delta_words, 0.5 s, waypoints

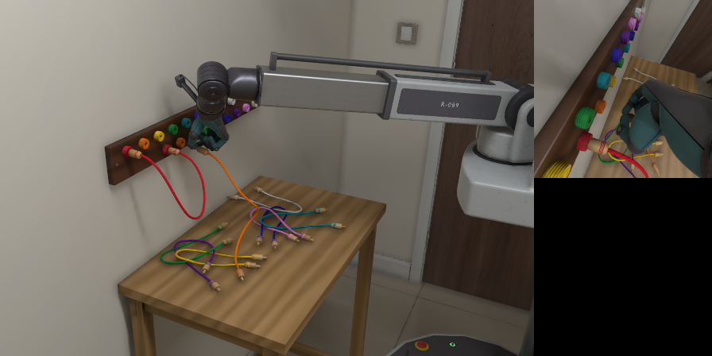R -178 519 1296, -52 85 -4, 49 33 81, 0, tips 16 42 102, 19 55 102, 7 32 69, -8 28 62, -18 31 55. Base. Camera 784, 0 42 91, 100 -1 0

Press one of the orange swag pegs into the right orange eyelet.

R right 65 up 13 away 47 ccw 6 open 1t503514488i502491494m500500501r500501501l501500502
